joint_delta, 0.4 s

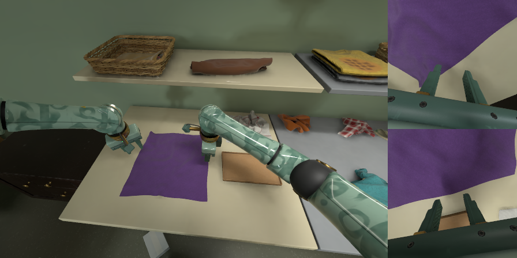R joints 61 6 -66 75 86 -117 7, 501 -11 888, 8 0 -100, 100 1 8, 42. L joints 98 52 -121 101 94 -60 100, 493 293 894, 19 -5 -98, -49 86 -14, 42. Torso joints 368. Base. Head 6 46. Camera 136 8 1406, 69 7 -72, 10 -99 0

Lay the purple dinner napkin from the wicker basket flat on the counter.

R504494504480531486498500 L502493500502517468379500 B500500500
